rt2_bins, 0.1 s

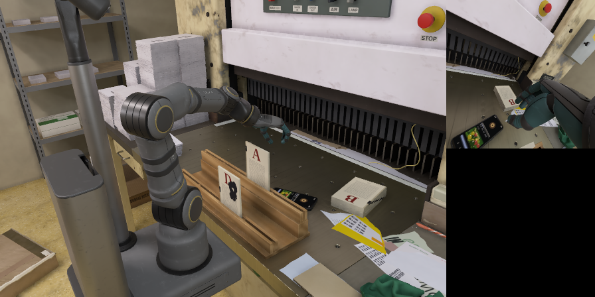R 435 60 1117, 36 11 -93, 72 -67 20, 24, tips 13 21 105, 18 58 105, 4 58 105. Base. Camera -235 -703 1565, 48 77 -42, 83 -55 -6

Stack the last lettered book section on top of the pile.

0 123 132 131 119 130 146 180 128 128 128 128 128 128 128 128 128 128 128 128
